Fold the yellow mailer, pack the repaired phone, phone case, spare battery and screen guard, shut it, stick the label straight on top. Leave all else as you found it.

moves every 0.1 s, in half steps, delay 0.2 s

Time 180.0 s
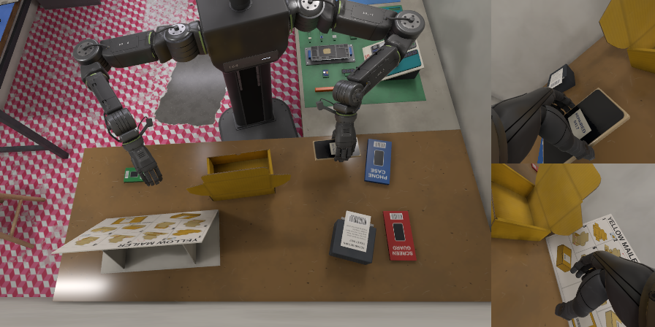C567 R395736341488598482560493420056t513505604i518573605m503573605r489574602l477576591e349695432 L545745359494600498496502600067t513503605i517423606m504423605r490422602l477426592e602702437

L339496476e397432345
L343498464500498500500e378414353
L345496456e359406367
L347496455e345398388
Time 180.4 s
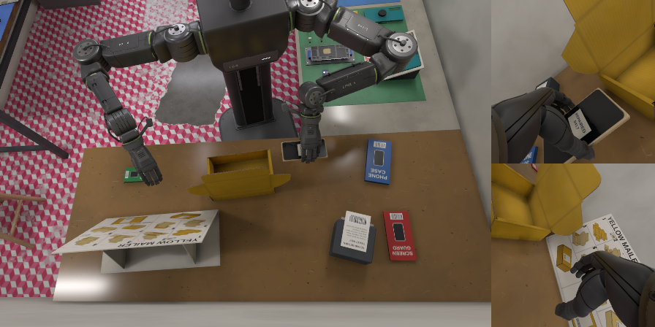C567 R395736341488598482560493420056t513505604i518573605m503573605r489574602l477576591e349696432 L517744358493600498496502600067t513503605i517423606m504423605r490422602l477426592e590698413

L348496453e333394411
L355496455e333414433
L396496469e381444462
L443496485
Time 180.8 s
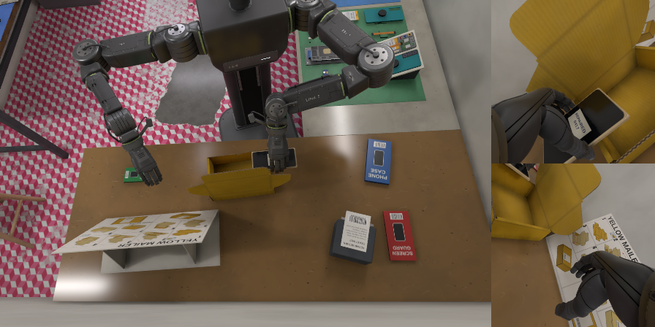C567 R395736341488598482560493420056t513505604i518573605m503573605r489574602l477576591e349695432 L489744349494600498495502600067t513503605i517423606m504423605r490422602l477426592e559678389

hold
hold
hold
hold
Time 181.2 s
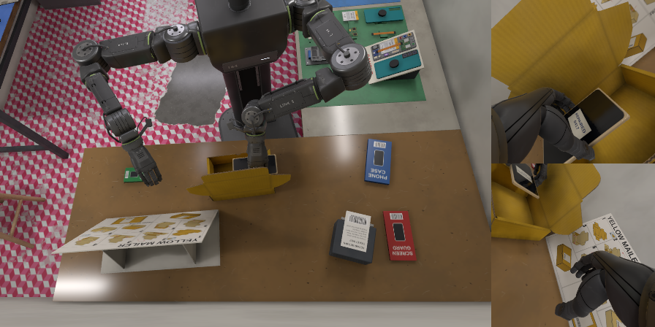C567 R395736341488598482560492420056t513505604i518573605m503573605r489574602l477576591e349695432 L478744346494600498495502600067t513503605i517423606m504423605r490422602l477426592e551675387

hold
hold
L504498502
Lt499485501r500504501
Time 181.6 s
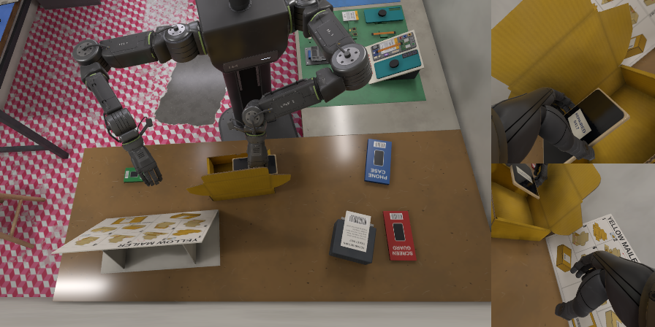C567 R395736341488598482560492420056t513505604i518573605m503573605r489574602l477576591e349695432 L478744346493600498495502600067t513503605i517423606m504423605r490422602l477426592e551675387

L504498502
hold
Lr500502500
hold
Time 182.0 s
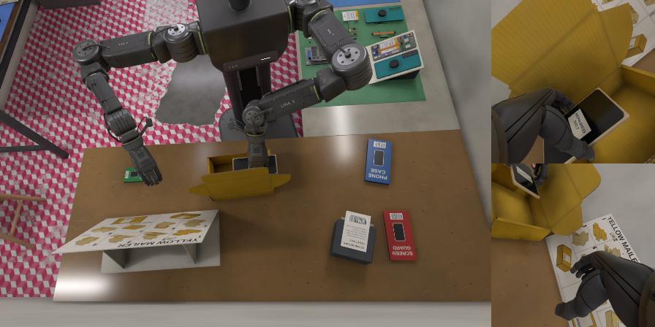C567 R395736341488598482560492420056t513505604i518573605m503573605r489574602l477576591e349695432 L479744346493600498495502600067t513503605i517423606m504423605r490423602l477426592e551675387

hold
B496498501
B486493503
B473485507
B460478509
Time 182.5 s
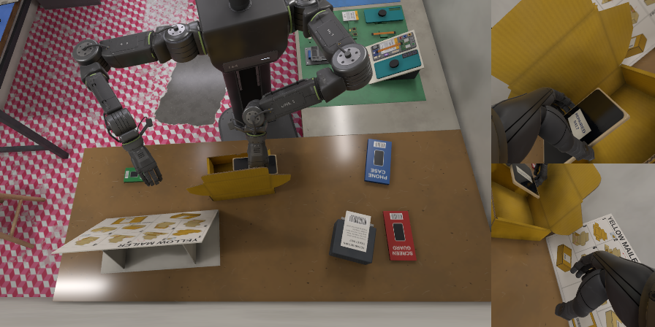C567 R395736341488598482560493420056t513505604i518573605m503573605r489574602l477576591e349695432 L479745346493600498495502600067t512503605i517423606m504423605r489423602l477426592e551675388

L495492510 B453474511
B451474511
B456476511
B465481508
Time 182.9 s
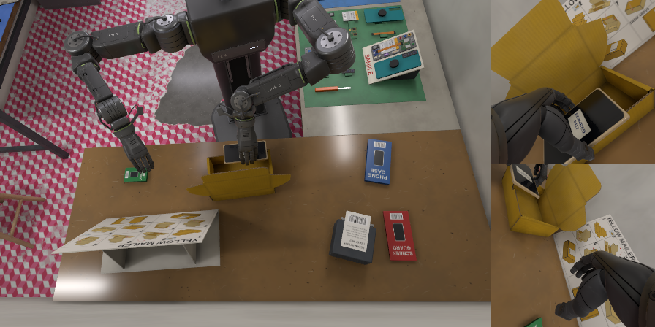C567 R385736355488598481562492422056t513505604i518573605m503573605r489574602l477576591e338696442 L469744362493600497492502600067t512503605i517423606m504423605r489423602l477426592e542675402

B478488505
hold
hold
hold
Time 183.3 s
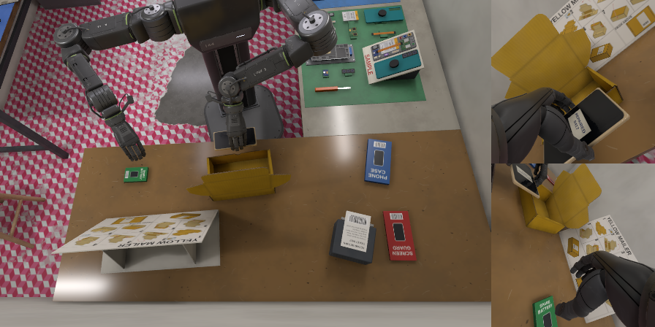C567 R378736364489598481564492423056t513505604i518573605m503573605r489574602l477576591e328695451 L461744373493600497490502599067t512503605i517423606m504423605r489423602l477426592e532675417

hold
hold
hold
hold
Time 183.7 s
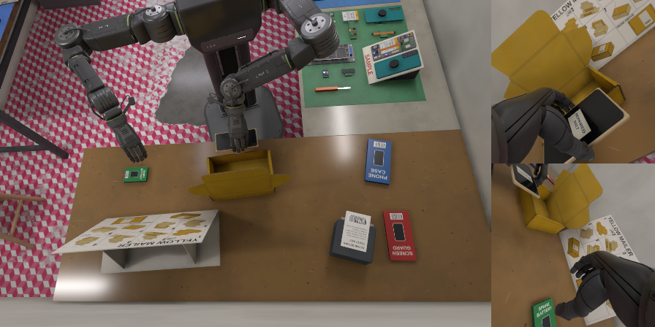C567 R379736363489598481564493423056t513505604i518573605m503573605r489574602l477576591e328695451 L462744372493600497490502600067t512503605i517423606m504423605r489423602l477426592e532675417

hold
L508500459
L509500416
L512500381e471522485
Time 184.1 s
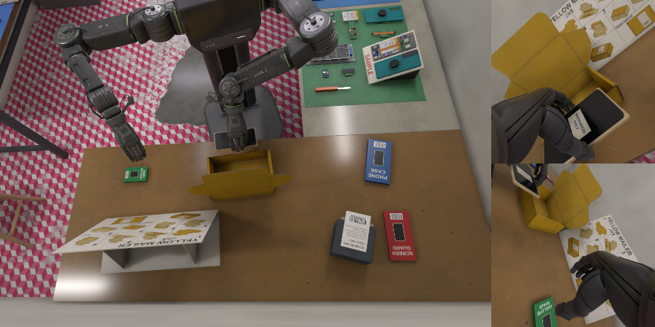C567 R379736363489598481564492423056t513505604i518573605m503573605r489574602l477576591e328695451 L462744372493600497490502600067t512503605i517423606m504423605r489423602l477426592e532675417

L515506373e463528483
L513534391e463542483
L511570419e462562481
L506602450e465576483
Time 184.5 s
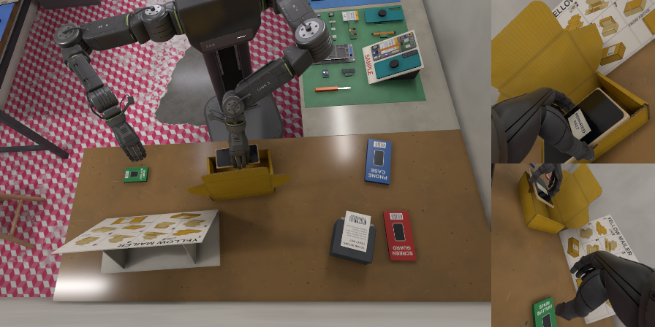C567 R379736363489598481564492423056t513505604i518573605m503573605r489574602l477576591e328695451 L464745354493600498490501600067t512503605i517423606m504423605r489423602l477426592e529678415

L504616472e469578487
Re500504500 L503602488e475568492
L502576498
L502542502
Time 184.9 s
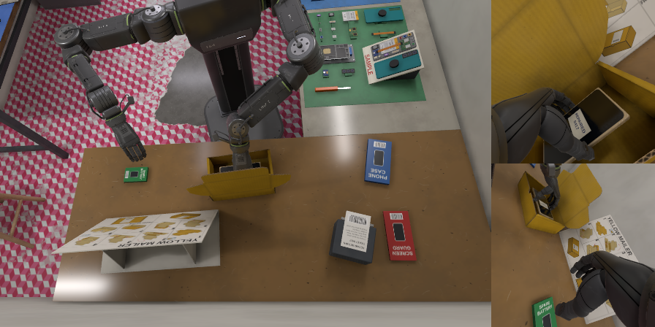C567 R379736363489598481564492423056t513505604i518573605m503573605r489574602l477576591e328696452 L465761345493600498490501600067t512503605i517423606m504423605r489423602l477426592e523689413

L502520504t500489501i499506500m500504500r501502500
Lt500496501i500502500m500501500r500501500
Lt500501500i500499500m500499500r500499500
Lt500501500i500498500m500498500r500498500
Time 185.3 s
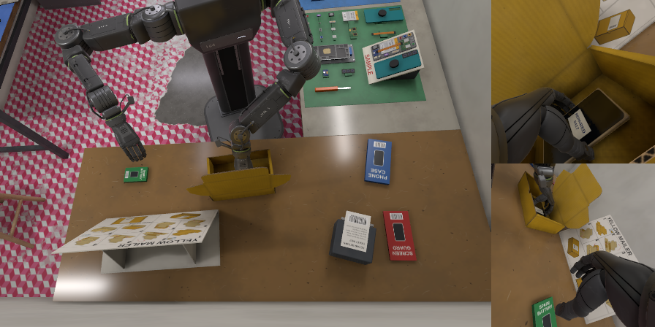C567 R379736363489598481564492423056t513505604i518573605m503573605r489574602l477576591e328696452 L465769344493600497490502600068t513504605i517423605m504423605r490423602l477426592e521696412

Lt500501500i500498500m500498500r500497500
Lt500502500i500498500m500497500r500497500l500499500
Lt500505499i500493500m500492500r500493500l500494498
Lt500506498m500488500r500491500l500489496
Lt500503499i500494499m500489499l500489495
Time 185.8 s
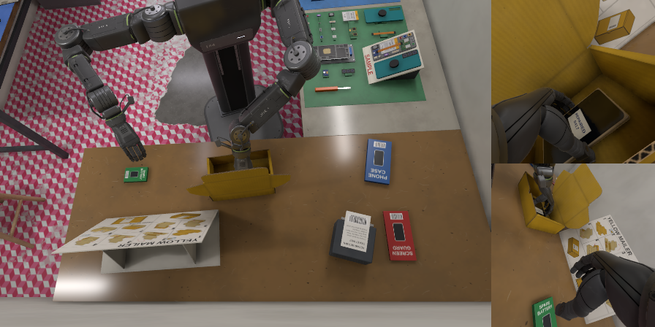C567 R379736363489598481564492423056t513505604i518573605m503573605r489574602l477576591e328696451 L465769344493600497490502600073t512506604i517421605m504421605r490420602l477426592e521696412

Lt501500500m500496500l500492496
Lt500499500m500501500
hold
hold
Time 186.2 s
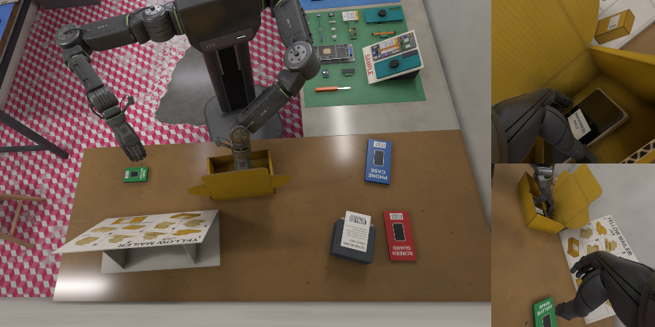C567 R379736363489598481564492423056t513505604i518573605m503573605r489574602l477576591e328696451 L465769344493600497490502600080t513511603i517413605m504409605r490411602l477414587e521696412

L501444508
L505392516500498500500i500499500e524434506
L521360534500494500500t500506498i500494497m500495498r500494497l500495497e541406514
L544368552500488500500t500507497i500493496m500494497r500493496
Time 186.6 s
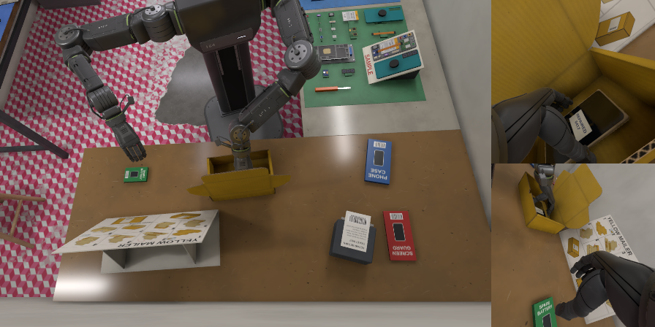C567 R379736363489598481564492423056t513505604i518573605m503573605r489574602l477576591e328696451 L465765345493600497490502599080t512510603i517412605m504411605r490411602l477413586e522695412

L588406556500476500500l500496497
L628446549500464500500i501495497l499497498e593454542
L657478538502454500500i501495497r500499500e598472549
L670492533502450500500e594482552
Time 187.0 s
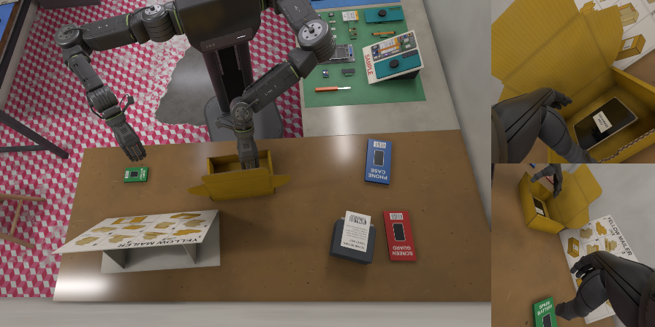C567 R379736364489598481564492423056t513505604i518573605m503573605r489574602l477576591e328696452 L473746352493600496482503598080t512516600i517409603m504405602r490404599l477408583e531680416

L672496531502448500500i500496498e593490558
L672498531502448500500i500497498e587498560
L672500529502448498500i500497498e583500563
L674500525500450498500i500497498e573502563
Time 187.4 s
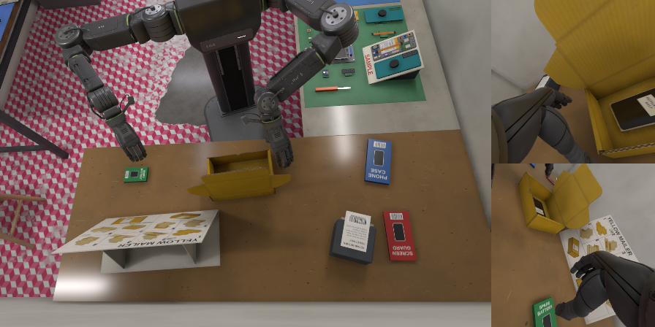C567 R379736363489598481564492423056t513505604i518573605m503573605r489574602l477576591e328696451 L500744357494600495456502590080t512517600i518407603m504405602r490404599l476406582e547677425

L675500515500450498500e561502558
L676500505500448498500
L673500495500448500500
L674502487500448500500
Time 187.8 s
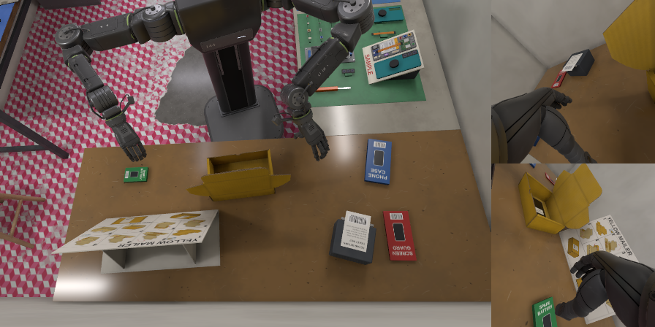C567 R379736363489598481564492423056t513505604i518573605m503573605r489574602l477576591e328696452 L532744361496600493430502571080t512517600i518408603m504405602r490404599l476406582e562677437

L674502483500448498500e517514516
L674504481500450498500e508514505
L672504481500450498500
L666510480500452498500
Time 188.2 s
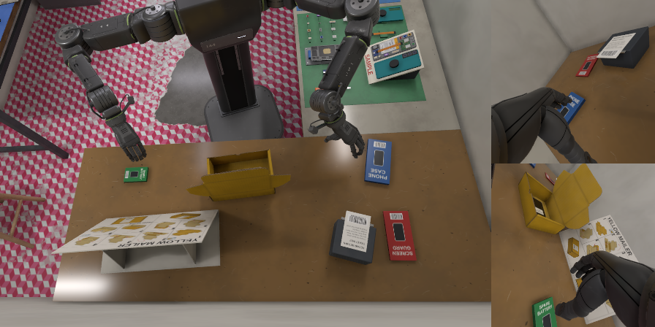C567 R379736363489598481564492423056t513505604i518573605m503573605r489574602l477576591e328696452 L556745359497600493414501551080t512517600i518408603m504405602r490404599l476406582e566679441

L640544484500458498500
L603578489498468498500
L561574493
L530546499498490498500
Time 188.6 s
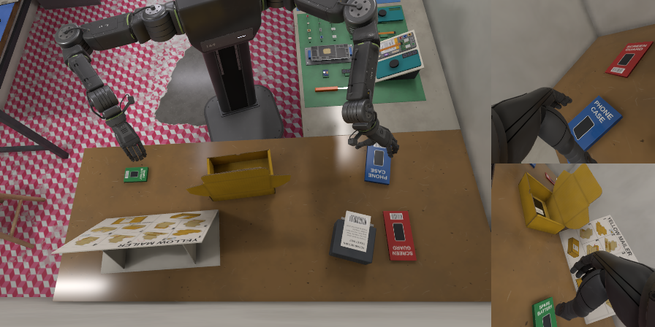C567 R379736363489598481564492423056t513505604i518573605m503573605r489574602l477576591e328696452 L582748356499600494404501527080t512517600i518408603m504405602r490404599l476406582e566683440

hold
hold
hold
hold
